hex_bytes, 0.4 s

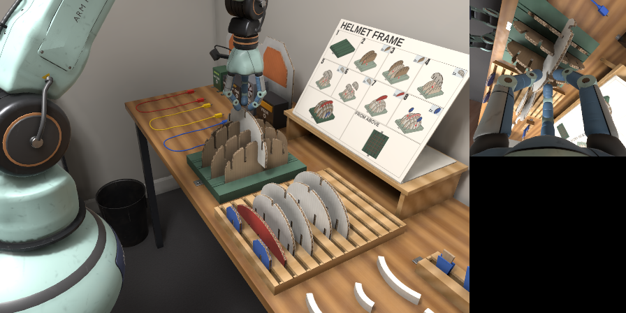R 20 408 911, -2 100 1, 88 1 48, 21, tips 0 -19 147, 16 9 147, -16 10 146. Base. Camera 587, -1 53 85, 100 1 0

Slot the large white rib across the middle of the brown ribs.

7F27D18B47EF7EB802D96800800800800800800800800800800800800
